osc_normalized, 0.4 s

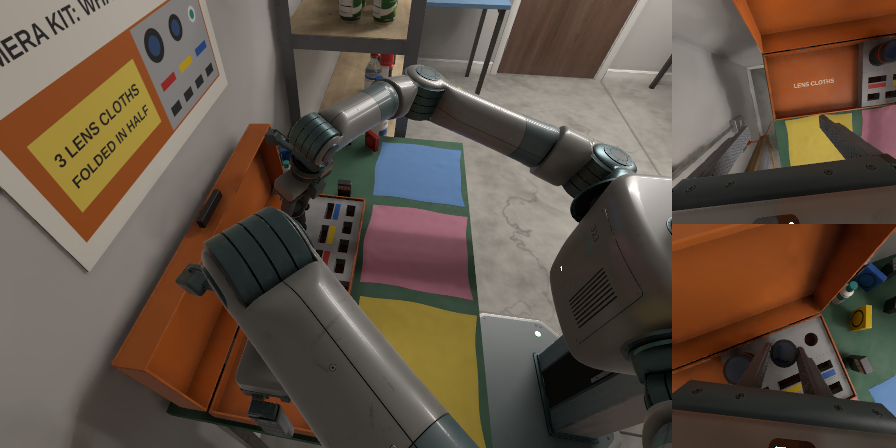R 736 -112 894, 29 -18 -94, -50 -86 0, 46. L 622 283 1019, 0 0 -100, 0 -100 0, 128. Base. Camera 535 423 1503, 12 -64 -76, -99 -16 -2

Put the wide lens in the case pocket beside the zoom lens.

[0.006, 0.005, -0.029, 0.000, 0.000, 0.000, 0.32, 0.000, 0.000, 0.000, 0.000, 0.000, 0.000, -1.00, 0.000, 0.000, 0.000]
